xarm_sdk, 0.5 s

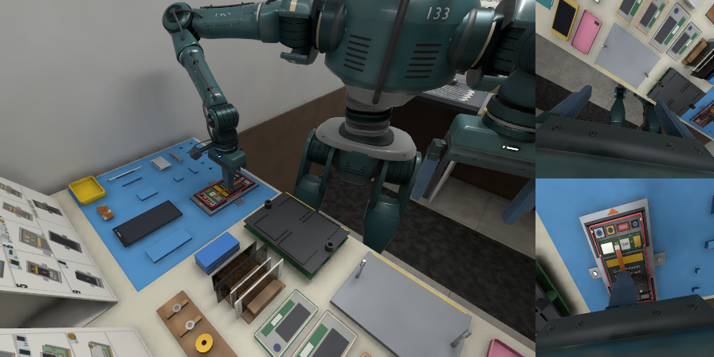R 254 -332 35, 0 0 -100, -35 -94 0, 0. L 386 158 272, 0 0 -100, 0 -100 0, 110. Base. Camera 763 -2 532, -73 -29 -62, -40 92 3
right.set_servo_cartesian([253.8, -331.5, 35.4, 179.9, 0.0, -20.2])
right.set_gripper_position(0)
left.set_servo_cartesian([385.7, 157.5, 272.0, 180.0, 0.0, 0.0])
left.set_gripper_position(850)
base.move(0.0, 0.0, 0.0)

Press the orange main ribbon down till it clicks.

right.set_servo_cartesian([254.0, -331.5, 32.4, 180.0, 0.0, -20.2])
left.set_servo_cartesian([385.8, 157.5, 272.0, 180.0, 0.0, 0.0])
